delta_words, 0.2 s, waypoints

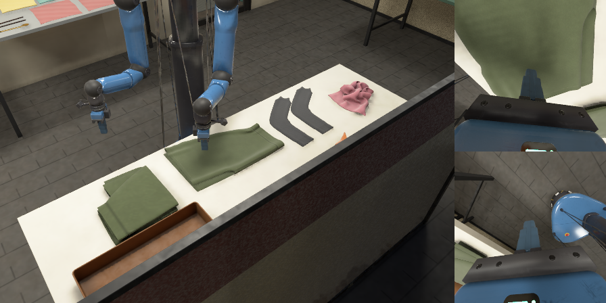R -578 1174 1369, 0 100 -7, 1 7 100, 0. L -104 1174 1254, 0 100 0, -1 0 -100, 0. Base. Camera 1246, 0 69 72, 100 0 0

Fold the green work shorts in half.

R right 1 tipaway 1 open 1 L right 1 tipaway 0 B503500482
